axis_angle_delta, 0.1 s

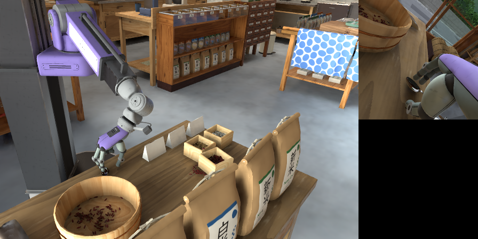R 258 -501 708, -8 -8 -99, -87 -49 11, 42, tips 15 19 122, 24 76 123, 7 76 123, -9 32 78, -18 32 70. Camera 441 -1275 1300, 5 88 -47, 100 -4 3

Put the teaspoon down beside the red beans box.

position: -0.2 0.3 1.2; gripper: 4.2; thumb: 0.0 0.0 0.0; index: 0.0 0.1 0.0; middle: 0.0 0.0 0.0; ring: 0.0 0.0 0.0; little: 0.0 0.1 0.1
